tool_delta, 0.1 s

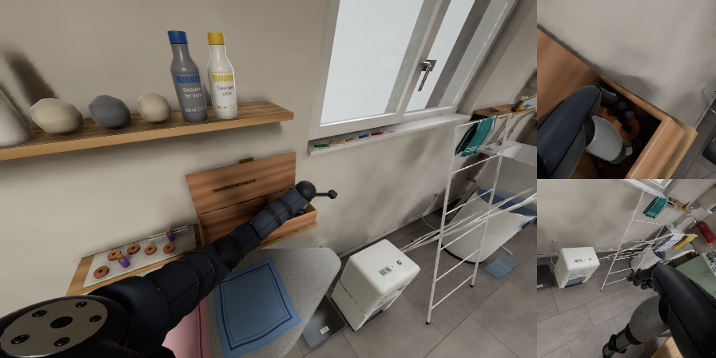R 584 139 -55, 0 100 0, 44 0 90, 96, tips 15 -12 123, 21 106 124, 4 106 125, -13 107 122, -28 104 102. L 138 560 578, 0 100 4, -3 4 -100, 30, tips 15 -23 125, 23 -67 126, 6 -69 125, -10 -42 56, -22 -42 51. Base. Head 26 34. Camera 1580, 0 56 83, 100 0 0

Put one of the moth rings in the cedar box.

R500500500 L500500502500500500485t500493498i500505498m500504499r499500500l501501501 E500500
